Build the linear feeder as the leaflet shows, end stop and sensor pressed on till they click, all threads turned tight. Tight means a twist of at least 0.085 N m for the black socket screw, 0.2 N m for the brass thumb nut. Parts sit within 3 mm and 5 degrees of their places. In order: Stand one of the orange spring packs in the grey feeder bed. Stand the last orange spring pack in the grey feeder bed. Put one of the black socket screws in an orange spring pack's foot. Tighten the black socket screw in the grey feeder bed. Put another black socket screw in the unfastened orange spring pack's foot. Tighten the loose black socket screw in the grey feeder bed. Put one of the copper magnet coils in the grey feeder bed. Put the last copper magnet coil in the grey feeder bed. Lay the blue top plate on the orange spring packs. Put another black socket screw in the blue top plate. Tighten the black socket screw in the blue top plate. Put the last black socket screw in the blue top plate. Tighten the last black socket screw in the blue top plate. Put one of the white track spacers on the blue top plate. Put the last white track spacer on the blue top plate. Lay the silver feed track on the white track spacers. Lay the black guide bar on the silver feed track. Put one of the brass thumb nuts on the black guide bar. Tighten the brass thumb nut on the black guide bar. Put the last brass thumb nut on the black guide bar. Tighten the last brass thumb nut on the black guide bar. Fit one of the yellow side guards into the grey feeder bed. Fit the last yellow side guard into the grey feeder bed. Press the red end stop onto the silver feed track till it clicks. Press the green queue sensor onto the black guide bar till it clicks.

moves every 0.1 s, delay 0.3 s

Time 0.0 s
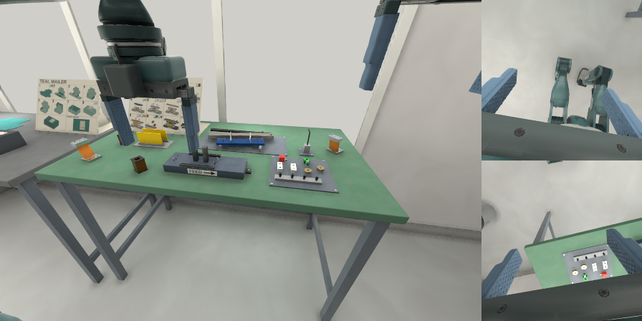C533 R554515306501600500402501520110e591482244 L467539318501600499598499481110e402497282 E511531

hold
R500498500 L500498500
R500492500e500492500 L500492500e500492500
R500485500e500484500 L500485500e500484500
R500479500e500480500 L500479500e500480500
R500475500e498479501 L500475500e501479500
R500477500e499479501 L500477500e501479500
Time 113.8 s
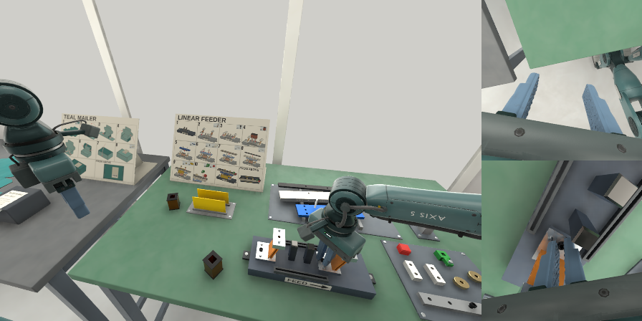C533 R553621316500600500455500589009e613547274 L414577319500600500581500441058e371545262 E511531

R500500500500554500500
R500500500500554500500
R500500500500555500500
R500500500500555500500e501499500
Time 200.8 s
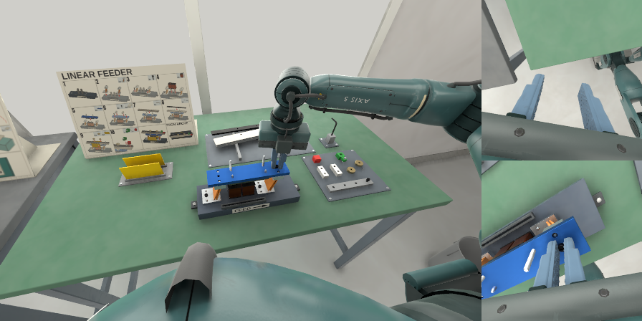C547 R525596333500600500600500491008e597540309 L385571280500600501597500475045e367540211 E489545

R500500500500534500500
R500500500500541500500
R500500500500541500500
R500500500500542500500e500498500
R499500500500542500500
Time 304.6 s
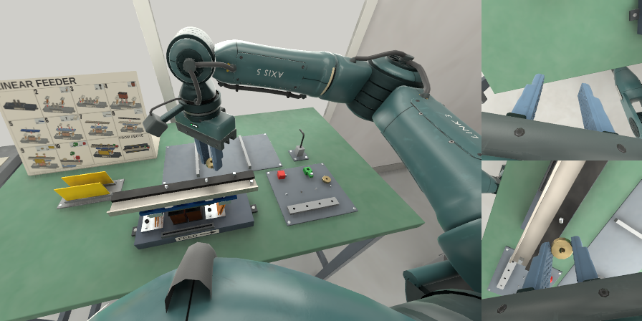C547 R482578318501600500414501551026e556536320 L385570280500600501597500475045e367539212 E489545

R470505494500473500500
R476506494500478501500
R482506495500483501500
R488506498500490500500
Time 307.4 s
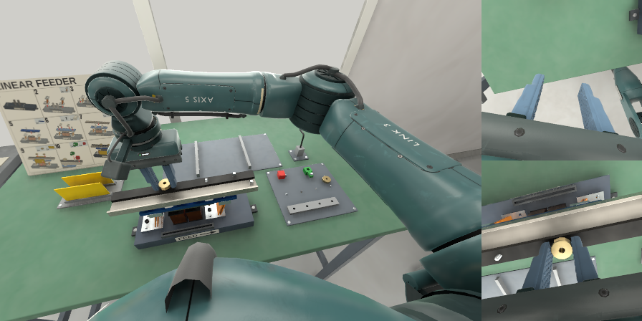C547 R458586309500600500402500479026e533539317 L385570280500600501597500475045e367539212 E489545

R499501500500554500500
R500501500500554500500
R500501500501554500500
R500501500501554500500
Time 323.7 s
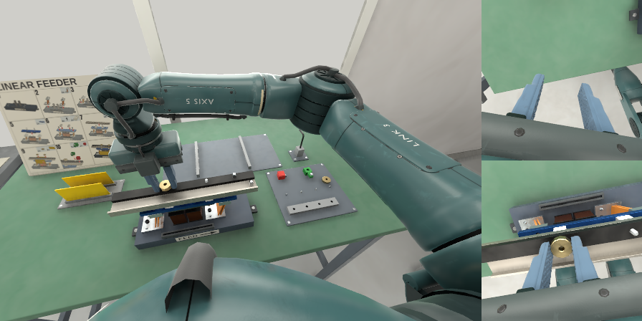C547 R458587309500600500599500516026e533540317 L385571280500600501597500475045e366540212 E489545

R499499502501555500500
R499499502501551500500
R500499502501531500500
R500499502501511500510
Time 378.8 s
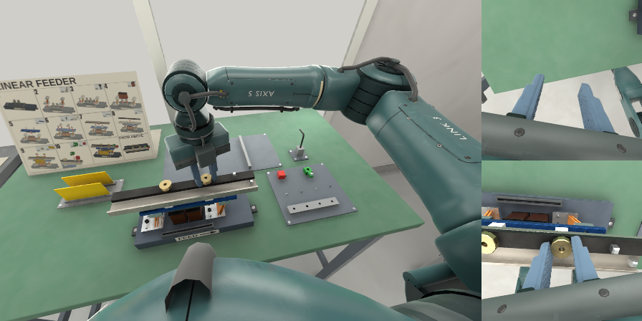C547 R480587314500600499592501540026e556537320 L385570280500600501597500475045e367539212 E489545

R500500500500491500500
hold
hold
hold
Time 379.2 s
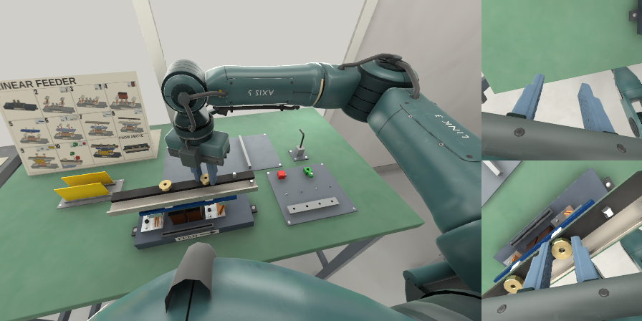C547 R480587314500600500597500476026e555536320 L385570280500600501597500475045e366539212 E489545

hold
R500500499500516500500
R500500499500532500500
R500500500500539500500
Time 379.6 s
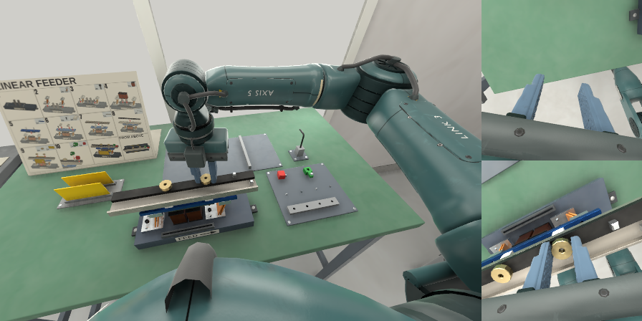C547 R480587314500600500600500499025e555537320 L385570280500600501597500475045e367539212 E489545

R500500500500538500500
R500500500500525499500
hold
hold
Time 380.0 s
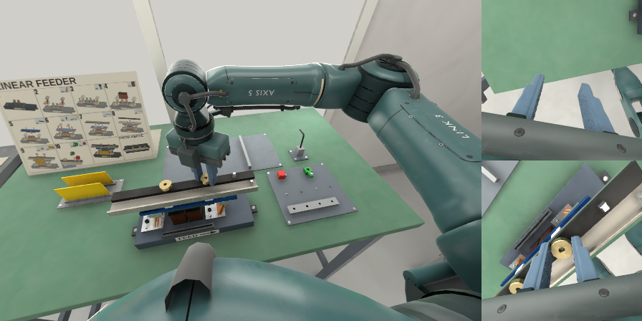C547 R480587314500600500590500457026e556536320 L385570280500600501597500475045e367539212 E489545

R500500500500500500510 L500497503500502500473
R500499500500500500508 L500494508500506500500
R500493500 L499496518500512500500
R502486501 L498501527500518500500
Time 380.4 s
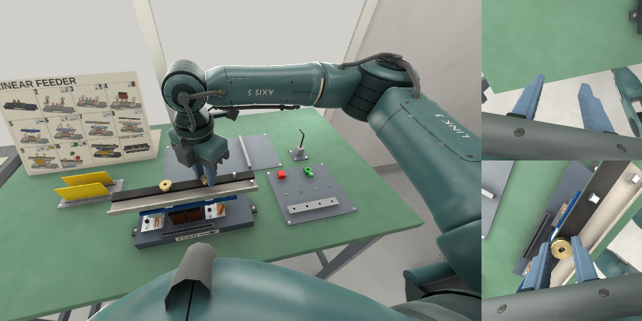C547 R480587314500600500583500445026e555536320 L385570280500600501597500475045e367539212 E489545

R511480501500497500500 L498507534500523500500
R523478502500492500500 L499512537500526500500
R538479502500487500500 L499516538500527500500
R548481503500484500500 L498519539500526500500
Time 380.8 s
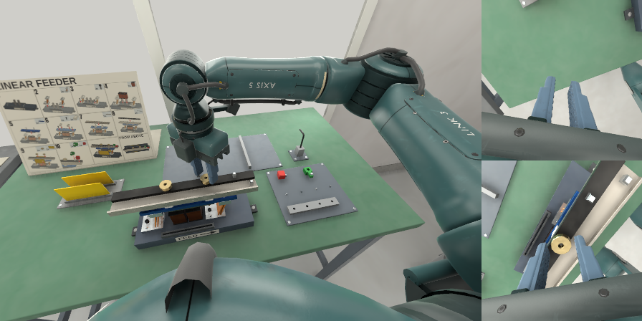C547 R481583314500600500584500445034e556534320 L384569290500600501589500455018e366536218 E489545

R552484503499483500500 L498522538500526501500e506492532
R553488503499482500500 L498524536501525501500
R554490505500482500500 L498528535501524500500
R553491507500482500500 L499533533500523500500
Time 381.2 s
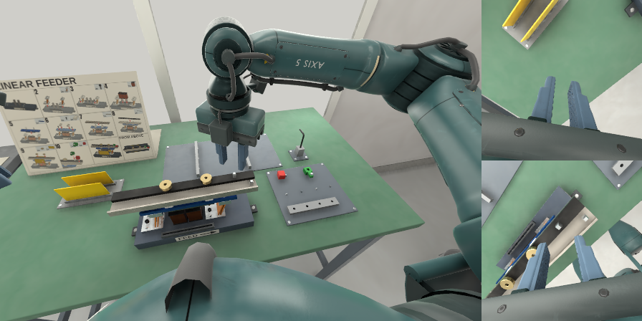C547 R499574316500600500593500463034e571531318 L383577306501600500564499423018e367532232 E489545

R552492510499482500500e544498475 L499535528500519500500
R552494512499482500500e543496471 L499535522501515500500
R553494512500482500500e540500469 L499533514501510500500
R554495510500482500500e536504468 L499528508501505500500
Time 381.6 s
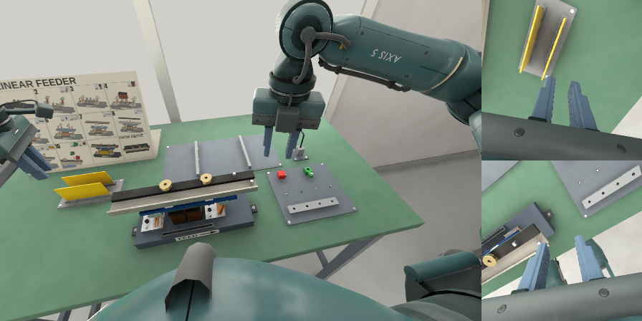C547 R522569318499600500599501490034e593533310 L383590321500600499533499406018e371532246 E489545

R554496507500482500500 L499519504501502501500
R554497504500482500500 L500511501
R554499500500483499500 L500505500500500500500
R554500497500483500500
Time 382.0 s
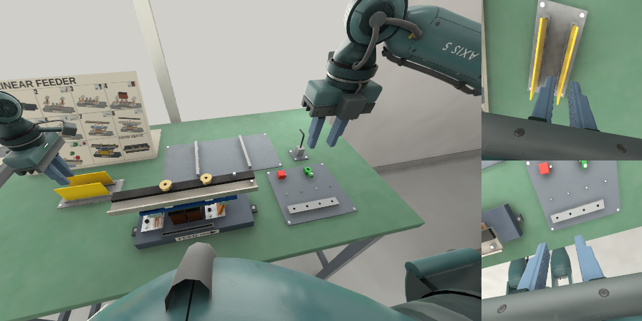C547 R546567323499600500599501517034e611533297 L382604327500600500520500402018e373536253 E489545

R551501495500483500500
R545502494501484500500
R537504494500487500500
R528506496500490499500
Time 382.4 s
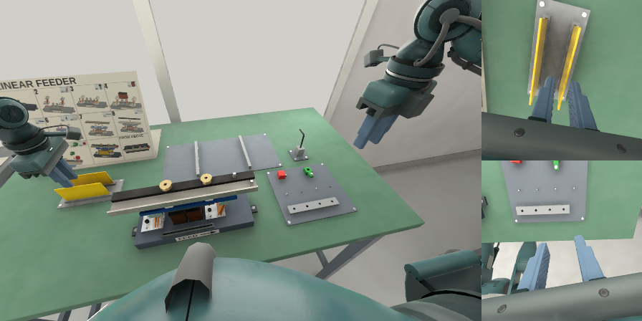C547 R570567323499600499591501542034e624537280 L382606327500600500520500402018e374537254 E489545

R517506498500493499500
R509506499500496500500
R504504500
hold
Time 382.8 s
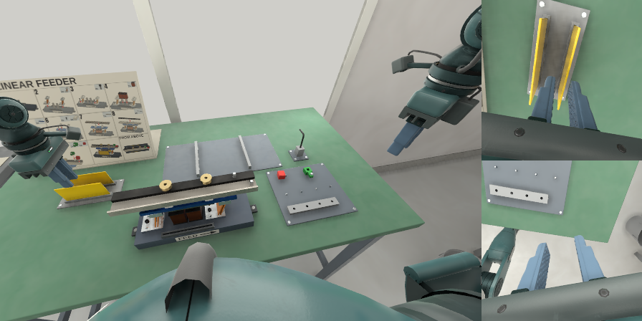C547 R585569321500600500582500558034e630539267 L382606327500600500520500402018e373537254 E489545

hold
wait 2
L501502498
L501505496500499500500
L501510497
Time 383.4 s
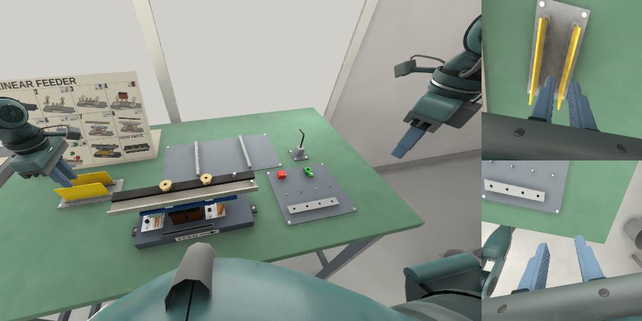C547 R587570321500600500580500559034e631540265 L382606327500600500520500402018e374537254 E489545

L501513498
L501511499
L500507500
hold
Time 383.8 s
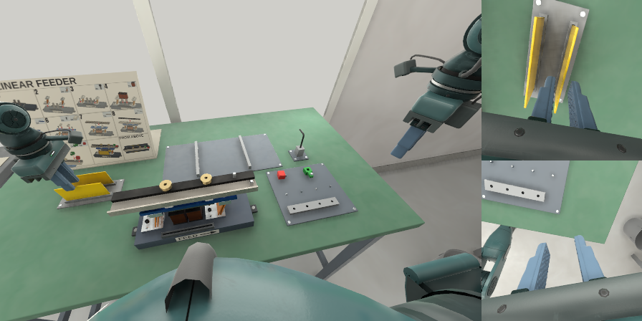C547 R587570321500600500580500559034e631540265 L382609326500600500521500402018e373538253 E489545

L500501500
L500500500500500500482
hold
hold
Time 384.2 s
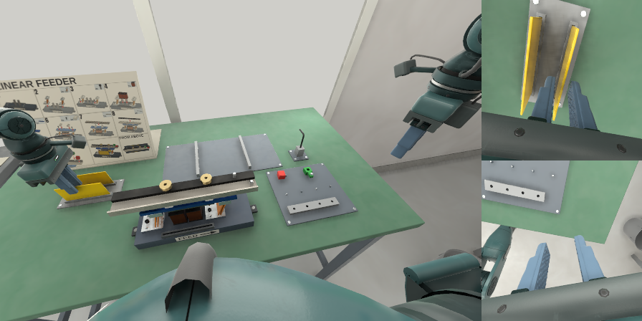C547 R587570321500600500580500559034e631540265 L383611326500600500521500402018e373539254 E489545

hold
hold
hold
L500494500
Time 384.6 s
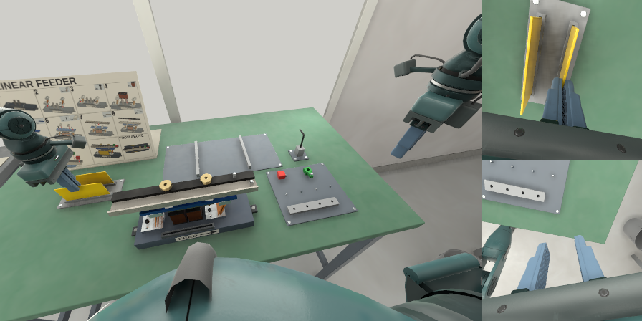C547 R587570321500600500580500559034e631540265 L383611326500600500521500402002e373539254 E489545

L501486500
L506478498
L514471494
L524463491501500500500e498486493
L533460487e499482493
